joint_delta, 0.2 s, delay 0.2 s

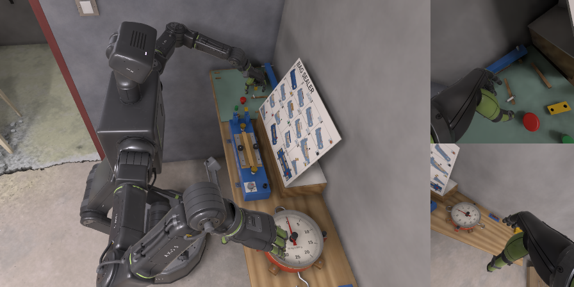R joints -9 98 62 94 97 -105 12, 343 -478 428, 0 0 -100, 100 0 0, 96, tips 15 -12 123, 21 106 124, 4 106 125, -13 107 122, -28 104 102. L joints 68 75 -81 96 63 -46 41, 517 422 45, 1 -7 -100, -99 -14 0, 47, tips 15 -4 125, 15 -90 125, 7 -43 74, -10 -40 66, -22 -39 60. Torso joints 431. Base. Camera 233 -730 1095, 5 62 -79, 100 -5 3

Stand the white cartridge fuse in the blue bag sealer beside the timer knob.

L455527512434743621339474t500482500i500520500m500500500r500500500l500500500
